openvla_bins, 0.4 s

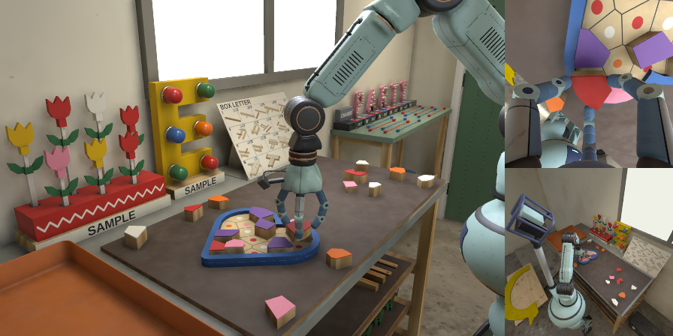R 109 130 892, 1 95 31, 20 -30 93, 56, tips 0 -36 147, 33 18 147, -29 17 146. Base. Camera 481, -2 -95 -31

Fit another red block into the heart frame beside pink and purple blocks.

128 131 128 128 130 129 73 128 128 128 128 128 128 128 128 128 128 128 128
